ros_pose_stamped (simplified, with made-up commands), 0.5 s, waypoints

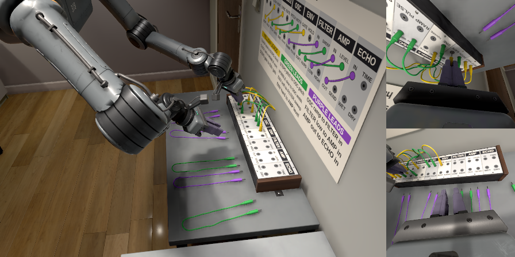R 447 -110 133, 76 17 -63, 16 -98 -7, 16. L 570 105 106, 43 25 -87, -55 84 -3, 5. Base. Camera 334 -827 729, 3 78 -63, 99 -9 -5
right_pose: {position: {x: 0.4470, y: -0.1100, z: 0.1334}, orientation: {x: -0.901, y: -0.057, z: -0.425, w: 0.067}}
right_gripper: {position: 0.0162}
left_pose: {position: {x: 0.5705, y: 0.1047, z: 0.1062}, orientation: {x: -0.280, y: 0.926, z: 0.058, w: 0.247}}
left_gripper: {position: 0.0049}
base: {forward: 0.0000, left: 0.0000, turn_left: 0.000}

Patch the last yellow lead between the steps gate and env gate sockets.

right_pose: {position: {x: 0.4448, y: -0.1111, z: 0.1192}, orientation: {x: -0.899, y: -0.052, z: -0.433, w: 0.025}}
left_pose: {position: {x: 0.5707, y: 0.1047, z: 0.1064}, orientation: {x: -0.280, y: 0.926, z: 0.058, w: 0.247}}
left_gripper: {position: 0.0000}
base: {forward: 0.0000, left: -0.0001, turn_left: 0.000}
